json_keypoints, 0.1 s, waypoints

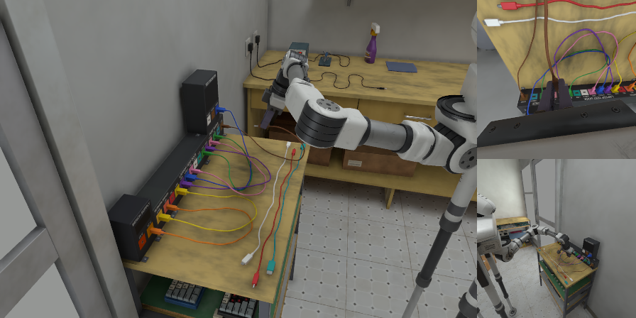R 752 -180 157, 37 8 -92, -21 98 0, 10. Base. Camera 525 847 721, 25 -79 -56, -96 -29 -2
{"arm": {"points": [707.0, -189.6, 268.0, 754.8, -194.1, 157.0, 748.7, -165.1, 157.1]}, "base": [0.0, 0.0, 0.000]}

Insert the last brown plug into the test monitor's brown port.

{"arm": {"points": [738.8, -200.6, 269.3, 785.6, -205.3, 158.5, 783.5, -185.4, 158.5]}, "base": [0.3, -0.1, 0.000]}
